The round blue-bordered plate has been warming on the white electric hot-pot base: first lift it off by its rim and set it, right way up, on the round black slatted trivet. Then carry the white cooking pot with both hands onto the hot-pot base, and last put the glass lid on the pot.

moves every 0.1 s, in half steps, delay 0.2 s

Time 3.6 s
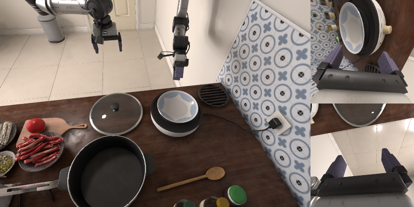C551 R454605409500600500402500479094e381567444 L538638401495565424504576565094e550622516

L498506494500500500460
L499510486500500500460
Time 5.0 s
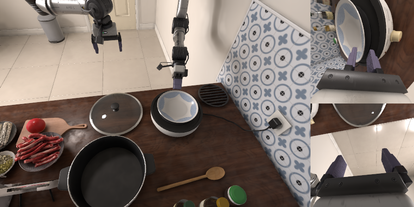C551 R454605409500600500402500479094e381567444 L538648390496564424504577564024e548620507

L501512486
L500508490
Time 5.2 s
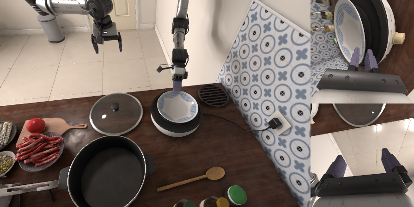C551 R454605409500600500402500479094e381567444 L538649388496564424504577564018e548619505

hold
hold
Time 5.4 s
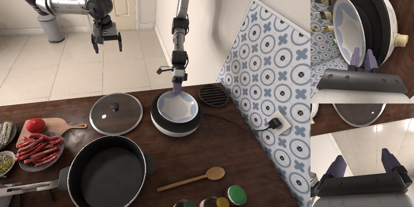C551 R454605409500600500402500479094e381567444 L537651386496564423504577564018e548619503

hold
L500500500500500500482
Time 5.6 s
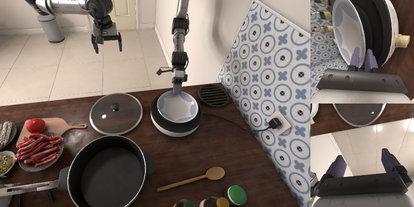C551 R454605409500600500402500479094e381567444 L537651386496564424504577564018e548619502

hold
hold
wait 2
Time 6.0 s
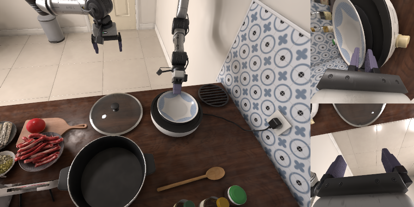C551 R454605409500600500402500479094e381567444 L537651386496564423504577564014e548619502

hold
L502484500
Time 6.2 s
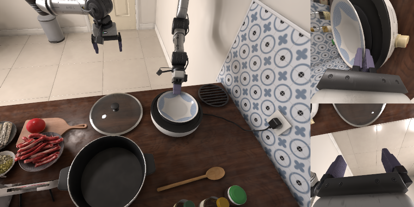C551 R454605409500600500402500479094e381567444 L537652386496565424504576565006e548619502

L506460504
L527450517498494500500e515506521
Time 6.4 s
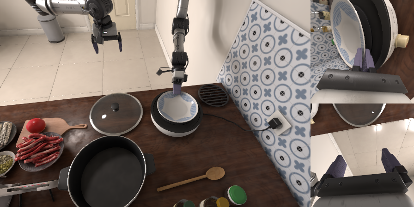C551 R454605409500600500402500479094e381567444 L537652386496565424504576565006e548618502

L556454538496488500500
L578474557496482500500
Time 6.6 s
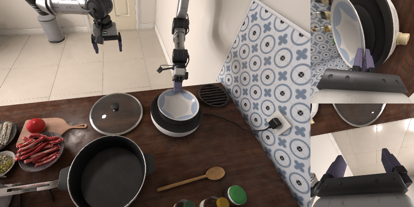C551 R454605409500600500402500479094e381567444 L538647387496565424503576565006e548619503

L585496566498480500500
L587512566498480500500e523514565
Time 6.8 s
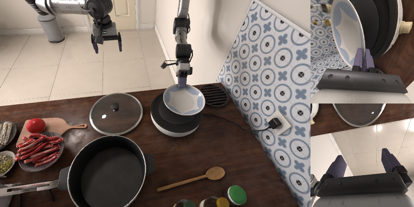C551 R454605409500600500402500479094e381567444 L546642392501565424500576565006e551620507

L591514562496480500500e527510565
L593514564496478500500e523508563
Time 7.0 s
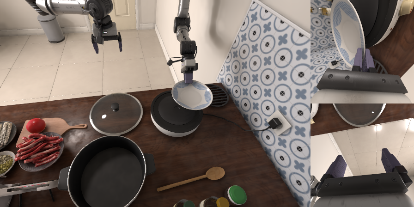C551 R454605409500600500402500479094e381567444 L555643399506565425495576565006e552622513

L591514564498478500500
L587518564498480500500
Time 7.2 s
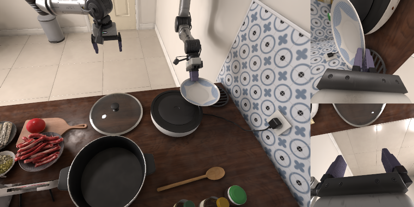C551 R454605409500600500402500479094e381567444 L565645406512565425490576564006e555623520

L588522560498480498500
L576536551498482498500
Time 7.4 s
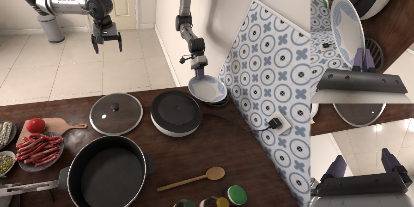C551 R454605409500600500402500479094e381567444 L575647413518565426484576563006e557623526

L553554536498484500500e503500526
L527558519498490500500
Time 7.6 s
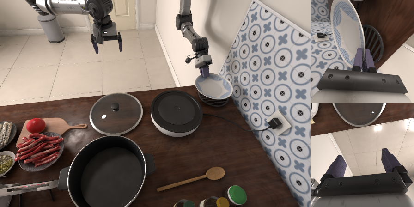C551 R454605409500600500402500479094e381567444 L584649419524565428480576561006e559624532

L512544507
L504524502498498498500
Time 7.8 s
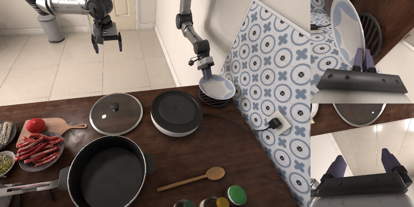C551 R454605409500600500402500479094e381567444 L589656423527565429476576560006e559624535

hold
hold
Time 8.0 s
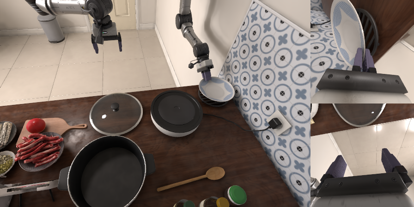C551 R454605409500600500402500479094e381567444 L589660423528565429476576560006e559624535

hold
hold
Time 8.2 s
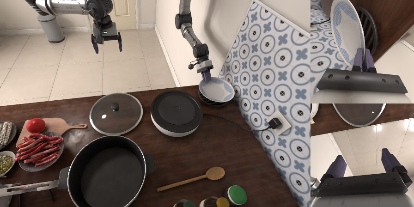C551 R454605409500600500402500479094e381567444 L590661423529565430476576560006e558624535

hold
L500508498
L500518498498500502500
L500518500
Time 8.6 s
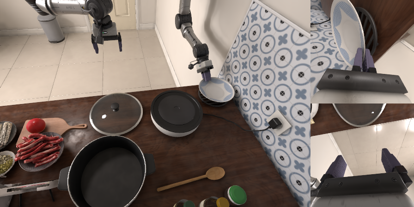C551 R454605409500600500402500479094e381567444 L590661423529565430476576560006e558624535

L500512500
L500508500
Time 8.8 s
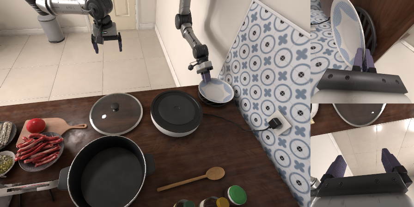C551 R454605409500600500402500479094e381567444 L589663423528565430475576560006e558624535

L500504500
hold
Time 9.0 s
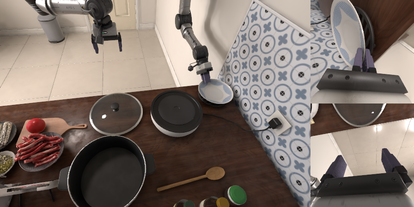C551 R454605409500600500402500479094e381567444 L589665423528565430475576560006e558624534

hold
hold
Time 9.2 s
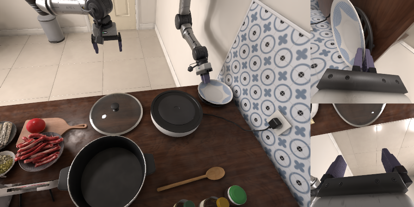C551 R454605409500600500402500479094e381567444 L589666423528565430475576560006e558624534

L500500498500500500512
hold
hold
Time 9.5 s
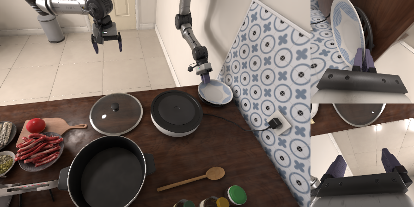C551 R454605409500600500402500479094e381567444 L589666423528565430475576560006e558624534

hold
hold
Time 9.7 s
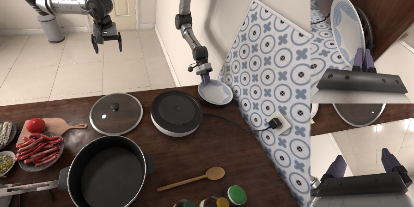C551 R454605409500600500402500479094e381567444 L589666423528566430475575561007e558624534

hold
L498494508
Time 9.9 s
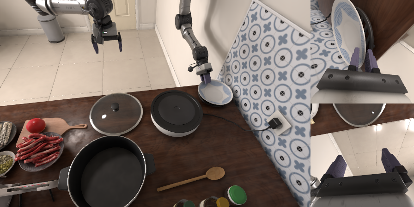C551 R454605409500600500402500479094e381567444 L590665423528565430475576560018e558624534

L491480522
L487470533
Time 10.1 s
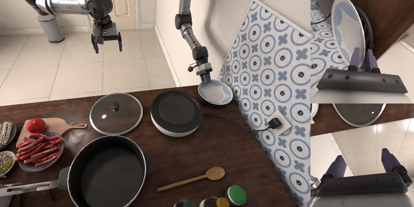C551 R454605409500600500402500479094e381567444 L590666423528565430475576560018e558624534

L484464539
L486468535e496496540
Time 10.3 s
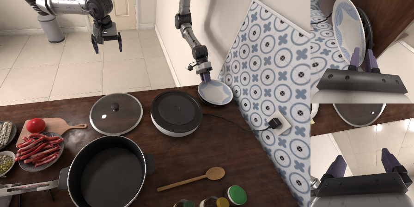C551 R455605409500600500402500479094e381567444 L589664425528565430475576560018e557624537

L491478524
L495488512
